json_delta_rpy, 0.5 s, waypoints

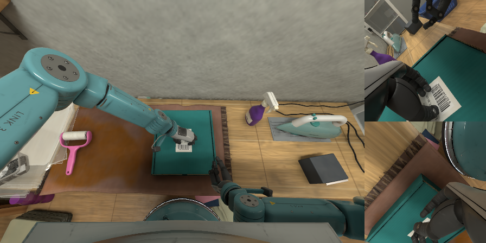R 376 -130 158, 94 7 -34, -35 27 -90, 5, tips 15 33 124, 15 61 125, 6 44 74. L 476 -10 82, 0 2 -100, 0 100 2, 30, tips 15 -24 124, 21 -68 125, 4 -69 125. Base. Head 0 65. Camera 284 0 725, 42 0 -91, 0 -100 0

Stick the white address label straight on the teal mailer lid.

{"right": {"position": {"x": 0.2, "y": 0.0, "z": -0.2}, "thumb": {"thumb_x": -0.1, "thumb_y": -0.1, "thumb_z": 0.0}, "index": {"index_x": -1.0, "index_y": 0.5, "index_z": -0.3}, "middle": {"middle_x": -0.1, "middle_y": -0.1, "middle_z": -0.5}}, "left": {"position": {"x": 37.6, "y": 2.1, "z": -1.2}, "rotation": {"roll": 0.3, "pitch": -0.2, "yaw": 0.2}, "grip": 0.32, "thumb": {"thumb_x": 0.0, "thumb_y": -0.2, "thumb_z": 1.0}, "index": {"index_x": -0.3, "index_y": -1.3, "index_z": 0.2}, "middle": {"middle_x": -0.1, "middle_y": -1.2, "middle_z": 0.6}}, "head": {"pan": 0.1, "tilt": 0.0}}
